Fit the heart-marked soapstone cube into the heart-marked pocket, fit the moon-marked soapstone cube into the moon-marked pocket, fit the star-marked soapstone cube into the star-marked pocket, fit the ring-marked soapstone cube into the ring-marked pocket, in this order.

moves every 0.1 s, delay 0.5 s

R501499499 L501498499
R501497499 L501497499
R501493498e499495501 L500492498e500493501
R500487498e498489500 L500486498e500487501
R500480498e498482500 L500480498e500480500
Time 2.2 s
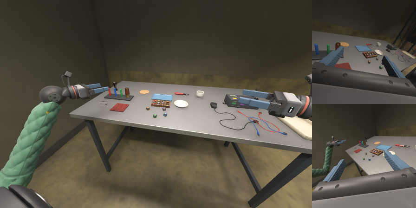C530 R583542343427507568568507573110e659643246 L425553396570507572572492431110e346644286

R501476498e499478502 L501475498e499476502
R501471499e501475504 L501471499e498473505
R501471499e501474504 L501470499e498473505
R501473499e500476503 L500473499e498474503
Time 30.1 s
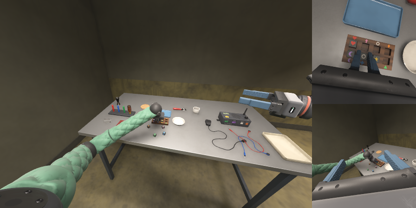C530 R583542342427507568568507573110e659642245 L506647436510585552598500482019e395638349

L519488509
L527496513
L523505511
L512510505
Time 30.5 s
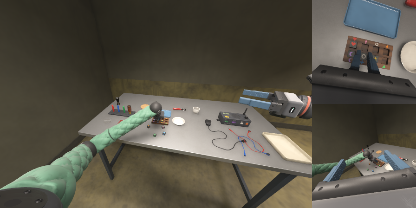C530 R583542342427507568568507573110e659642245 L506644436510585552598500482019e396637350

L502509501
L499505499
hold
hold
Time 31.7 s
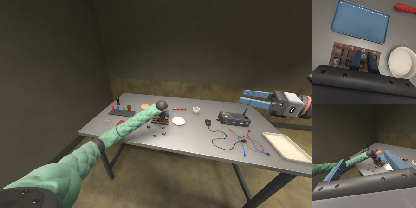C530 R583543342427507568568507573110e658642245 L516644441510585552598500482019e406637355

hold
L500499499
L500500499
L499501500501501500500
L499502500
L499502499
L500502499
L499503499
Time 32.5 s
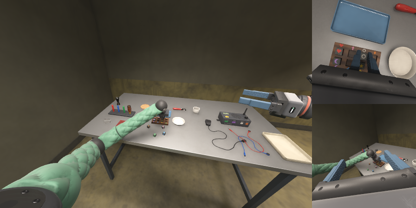C530 R583542342427507568568507573110e658642245 L516644441510585552598500482019e406637355

L499503499
L499502499
L500502499
hold
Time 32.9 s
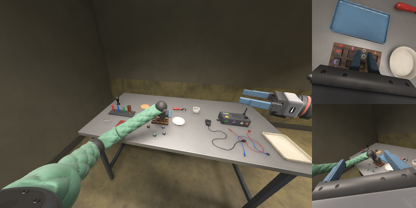C530 R583542342427507568568507573110e658642245 L516645442510585552598500481019e406637354

hold
hold
L499498500500500500540
L499498500500500500540
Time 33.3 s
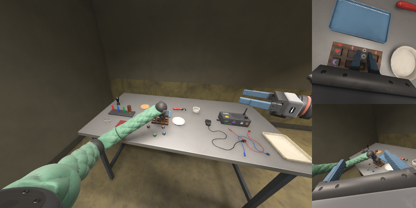C530 R583542342427507568568507573110e658642245 L516647441510585552598500481019e405638354

L499498499500500500540
L499498499500500500526
hold
hold
L499496499
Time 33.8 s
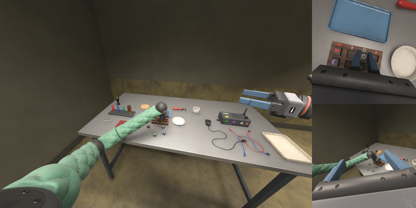C530 R583542342427507568568507573110e658642245 L516647441510585552598500481019e405638354

L499490499
L499480497
L499468494
L497458487e499482513
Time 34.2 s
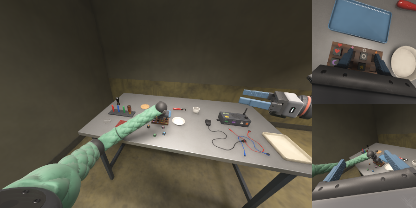C530 R583542342427507568568507573110e658642245 L516647442510585552598500481060e405638354

L495452479e490471516
L494449473e483460519
L494449469e485461518
L494455472e487464516
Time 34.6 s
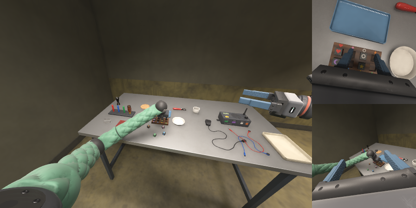C530 R583542342427507568568507573110e658642245 L516644441510585552598500481060e405637355

L495464478e492472512
L496477486e497483507
L499489492
hold
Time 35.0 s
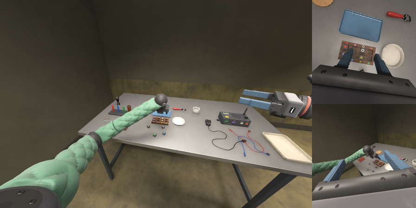C530 R583543341427507568568507573110e658642244 L515626434510584553598500481060e401626361

hold
hold
hold
hold
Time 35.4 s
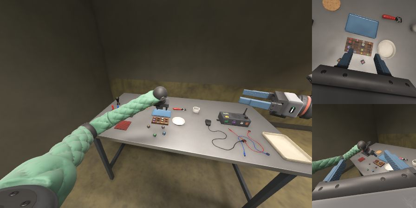C530 R583542342427507568568507573110e659642245 L513611425510584553598500481060e396614365

L500499499
hold
hold
L500498499
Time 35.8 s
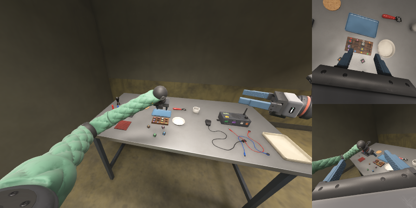C530 R583543342427507568568507573110e658642245 L513610424510585552598500481060e396614365

hold
hold
hold
hold
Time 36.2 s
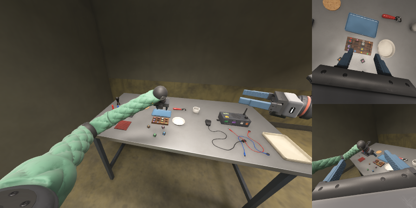C530 R583543342427507568568507573110e658642245 L513611424510585552598500481060e396614365

done
